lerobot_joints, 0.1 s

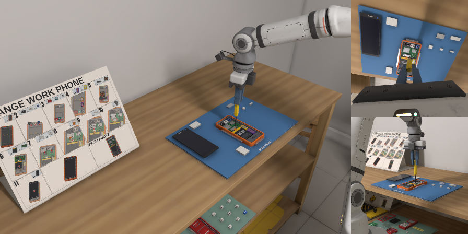R joints 5 21 93 0 65 -5, 589 -47 138, 1 0 -100, -1 -100 0, 13. Torso joints 347. Camera 306 948 775, 39 -72 -58, -88 -47 0
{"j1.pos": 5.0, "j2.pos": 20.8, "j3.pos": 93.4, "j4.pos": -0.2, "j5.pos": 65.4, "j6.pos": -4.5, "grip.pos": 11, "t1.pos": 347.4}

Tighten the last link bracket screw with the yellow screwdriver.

{"j1.pos": 5.1, "j2.pos": 21.3, "j3.pos": 93.3, "j4.pos": -0.1, "j5.pos": 65.8, "j6.pos": 23.8, "grip.pos": 6, "t1.pos": 347.1}
